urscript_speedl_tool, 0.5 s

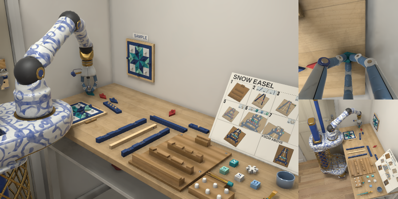R -340 672 1809, 0 100 1, -14 -1 99, 11, tips 0 -14 146, 11 6 147, -13 8 147. Base. Camera 696, 0 37 93, 100 0 0

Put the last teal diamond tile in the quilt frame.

speedl(in_tool([0.000, 0.000, 0.000, 0.00, 0.00, 0.00]), a=5)
rq_move(255)
set_thumb([0.000, 0.012, -0.006])
set_index([-0.015, -0.009, -0.011])
set_middle([0.015, -0.009, -0.010])
set_base([0.000, 0.000, 0.000])
